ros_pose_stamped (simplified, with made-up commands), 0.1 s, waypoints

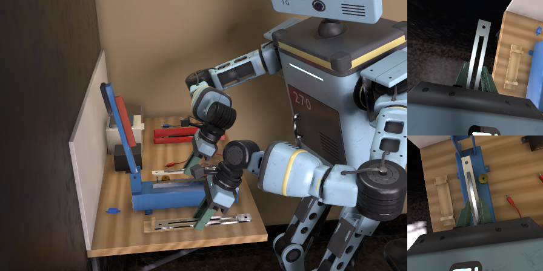R 481 -99 119, 50 -13 -86, -25 -97 0, 19. L 561 202 149, 48 -13 -87, -26 -97 0, 27. Base. Camera 875 1023 811, -33 -84 -44, -93 38 -1
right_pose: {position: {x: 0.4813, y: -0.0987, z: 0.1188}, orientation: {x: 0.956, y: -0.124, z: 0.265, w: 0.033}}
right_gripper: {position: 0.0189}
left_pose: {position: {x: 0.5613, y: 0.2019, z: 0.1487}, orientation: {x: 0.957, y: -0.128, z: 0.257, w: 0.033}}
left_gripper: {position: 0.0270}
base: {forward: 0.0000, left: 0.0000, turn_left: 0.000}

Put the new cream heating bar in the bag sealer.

right_pose: {position: {x: 0.4792, y: -0.1008, z: 0.1108}, orientation: {x: 0.956, y: -0.124, z: 0.264, w: 0.035}}
right_gripper: {position: 0.0000}
left_pose: {position: {x: 0.5607, y: 0.2013, z: 0.1489}, orientation: {x: 0.957, y: -0.131, z: 0.256, w: 0.033}}
left_gripper: {position: 0.0001}
base: {forward: -0.0006, left: 0.0000, turn_left: 0.000}
